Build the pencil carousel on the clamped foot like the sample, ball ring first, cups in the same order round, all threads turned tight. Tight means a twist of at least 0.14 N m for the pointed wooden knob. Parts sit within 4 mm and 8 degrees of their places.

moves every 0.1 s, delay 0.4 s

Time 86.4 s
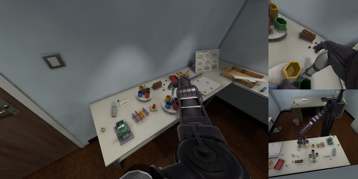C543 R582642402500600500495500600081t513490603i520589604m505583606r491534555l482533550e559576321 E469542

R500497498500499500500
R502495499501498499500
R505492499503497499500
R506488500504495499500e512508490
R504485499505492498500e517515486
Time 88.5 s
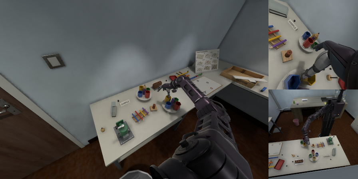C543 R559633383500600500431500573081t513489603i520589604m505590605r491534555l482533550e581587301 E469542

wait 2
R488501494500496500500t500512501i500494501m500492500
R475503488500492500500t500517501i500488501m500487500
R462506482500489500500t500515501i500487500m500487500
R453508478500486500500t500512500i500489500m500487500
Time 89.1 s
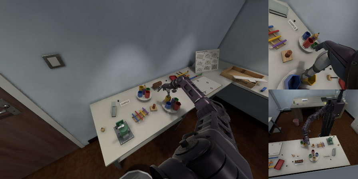C543 R559633383500600500432500573081t513489603i520589604m505590605r491534555l482533550e581587301 E469542

R448509475500484500500t500506500i500490500m500493500
R446508475500483500500t500504500i500494500m500495500
R447509475500484500500t500502500i500499500m500499500
R448509476500484501500t500507500i500499500m500497500r500500499l501500499
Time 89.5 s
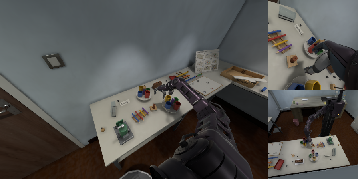C543 R550634379500600500425500566062t513504604i520578605m505578605r491534555l482533550e581589300 E469542

R447509475499484501500t500501500r501500500l501500500
R447508475499483500500t500503500i500497500r500500499
R447509476500483500500t500497500i500499500r500500501
R447509476500484501500
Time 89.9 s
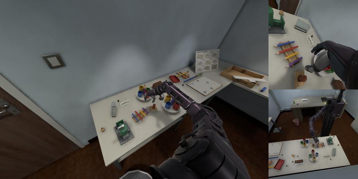C543 R526639367501600500410500544047t513510604i520570605m505571605r491534555l482533550e578594300 E469542

R448509475500484501500
R448508476500484500500
R447508475500484500500e467510509
R448509476500484500500e469503512
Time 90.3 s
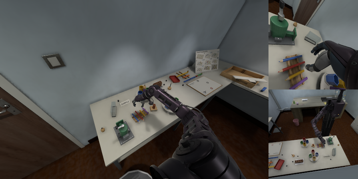C543 R503643357500600500402500521043t513512604i520568605m505569605r492534555l483533550e569600303 E469542

R448509475500484501500e466503511
R448509476500484501500
R448508475500484500500
R448508475500484500500e457499507
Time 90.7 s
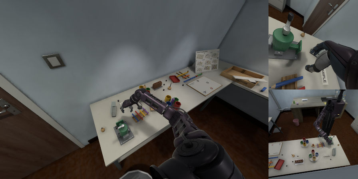C543 R482647347500600500400500497045t513511604i520568605m505568605r492534556l483533550e555606306 E469542

R448509475500484500500e455496506
R451508477500485500500
R459506481500488501500
R472504486501491501500
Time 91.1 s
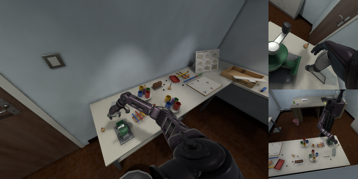C543 R460651337500600500404500474045t513511604i520568605m505568605r492534556l483533550e539608309 E469542

R486502491
hold
R500499499500500500500
hold
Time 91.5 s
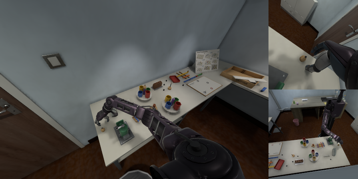C543 R441654329500600500411500455045t513511604i520568605m505568605r492534556l483533550e520606310 E469542

R499500499
hold
hold
hold
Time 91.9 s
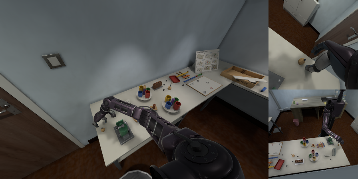C543 R439654327500600500412500452045t513511604i520568605m505568605r492534556l483533550e516606310 E469542

hold
hold
R500499499
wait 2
R500500499
hold
R500501499
R498508497
R496516495
R494523495
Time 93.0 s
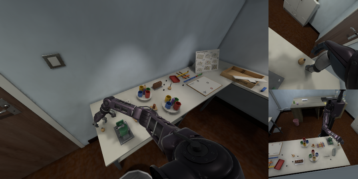C543 R439654327500600500412500453045t513511604i520568605m505568605r492534556l483533550e516606310 E469542

R495527495
R497528496
R499525498
R499521499
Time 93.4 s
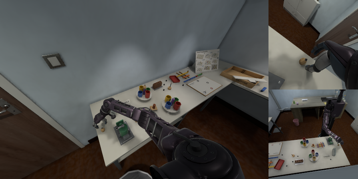C543 R438659327500600500412500453045t513511604i520568605m505568605r492534556l483533550e515607309 E469542

R499517499
R499509498
hold
hold
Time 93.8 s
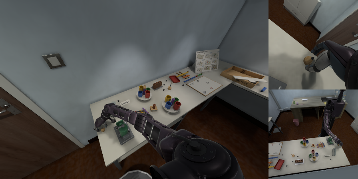C543 R437670326500600500412500452045t513511604i520568605m505568605r492534556l483533550e510609305 E469542

hold
hold
Rt500512500i500488500m500488500
hold
R500500500t500511500i500488500m500488500
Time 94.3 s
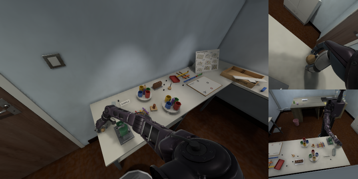C543 R437674326500600500412500453045t513511604i520568605m505568605r492534556l483533550e508610304 E469542

Rt500503500m500495500
Ri500499500m500500499
Rt501506498i499498499m500499499r500500498l500500499
Rt501512497i499496498m500497498l500500498
Rt501512497i499494498m500495499r500500497
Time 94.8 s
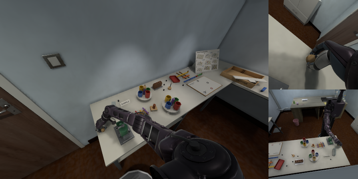C543 R437674326500600500412500453025t513520605i520557606m505558605r492534556l483533550e508610304 E469542

Ri499493498m500494498l501500498
R499497498r500500498l501500498
R499488499r500500498
R500476499r500500498l500500498
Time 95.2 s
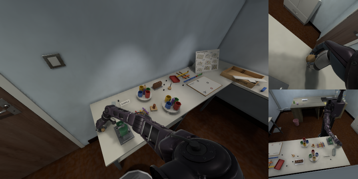C543 R437674326500600500412500453024t513520604i520557606m505558605r492534555l482533550e508609304 E469542

R502462498
R505453495m500495499r500500498l500500498
R515454487e532495513
R524466480e541493513
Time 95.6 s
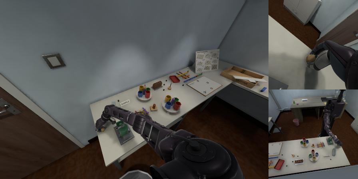C543 R437672326500600500412500453023t513521604i520556605m505557605r492534552l483533547e509609304 E469542

R526493478r500501498l500501499e537499505
R522517481
R513528488
R504525495
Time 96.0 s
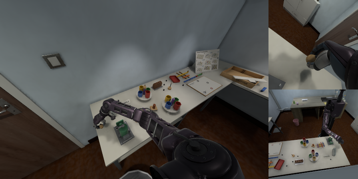C543 R440655324500600501412500453023t513521604i520556605m505557605r492534550l482533545e519608309 E469542

R499515499r499501499l500501499
R499505499
hold
hold
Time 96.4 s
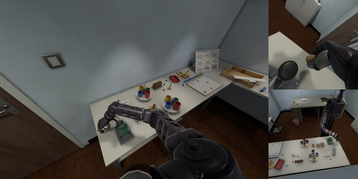C543 R449658317500600500412500453023t513521604i520556605m505557605r492534548l482534544e530609308 E469542

R500498499
R500494499e500494500
R499488499e500487500
R499482499e500481500
R499476499e501479500
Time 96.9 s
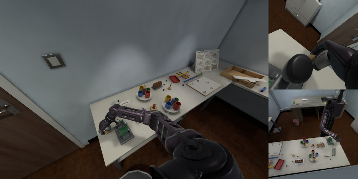C543 R449661316500600500412500453023t513521604i520556605m505557605r491535547l482535543e530611307 E469542

R500473499e501478501
R500474499e501478501
R500477499e501478501
R500480499e500479500
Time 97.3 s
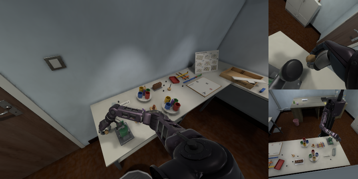C543 R449661316500600500412500453023t513521604i520556605m505557605r491535547l482535543e530610307 E469542

R499481499e500479499
R499478499e500478500
R500478499e500479500
R500479499e501479500
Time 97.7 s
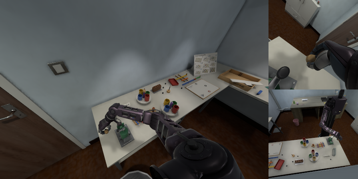C543 R449659316500600500412500453023t513521604i520556605m505557605r491535547l482535543e530609308 E469542

R500480498e500480500
R499479499e500480500
R499480499e500480500
R499480499e500480500
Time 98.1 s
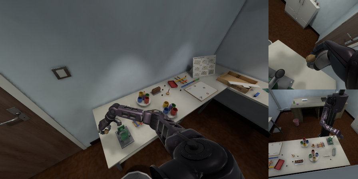C543 R449660317500600500412500453023t513521604i520556605m505557605r491535547l482535543e530610308 E469542

R500480499e501480500
R500481499e500481499
R500486499e499481498
R499492498e499487498
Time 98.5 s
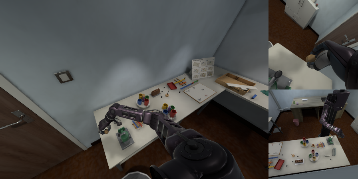C543 R449660316500600500412500453023t513521604i520556605m505557605r491535547l482535543e530610308 E469542

R499497498
hold
hold
hold
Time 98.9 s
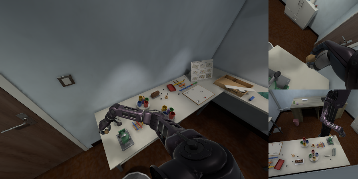C543 R449661317500600500412500453023t513521604i520556605m505557605r491535547l482535543e530610307 E469542

hold
B500499500
B499495501
B498488503
